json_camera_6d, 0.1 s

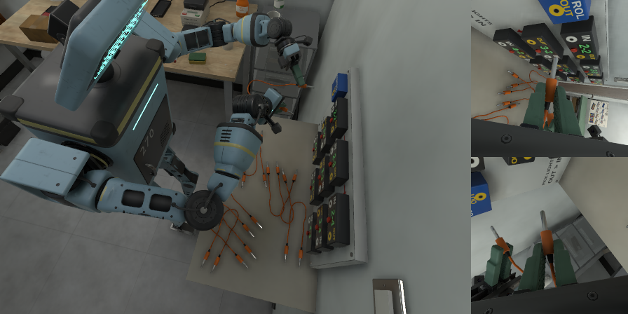R 162 -178 808, 60 -17 78, -48 70 52, 13. L 238 -269 821, 37 93 3, -12 8 -99, 12. Base. Camera 896, 0 -47 -88
{"right": {"position": [0.162, -0.178, 0.808], "rotation": [0.637, 0.691, -0.340, -0.483, 0.703, 0.522], "gripper": 0.013}, "left": {"position": [0.238, -0.269, 0.821], "rotation": [0.919, -0.367, -0.142, -0.122, 0.079, -0.989], "gripper": 0.012}, "base": [0.000, 0.000, 0.000]}

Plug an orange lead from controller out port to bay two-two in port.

{"right": {"position": [0.169, -0.182, 0.784], "rotation": [0.658, 0.602, -0.453, -0.349, 0.776, 0.524], "gripper": 0.000}, "left": {"position": [0.239, -0.265, 0.821], "rotation": [0.917, -0.374, -0.138, -0.117, 0.079, -0.990], "gripper": 0.000}, "base": [0.000, 0.000, 0.000]}
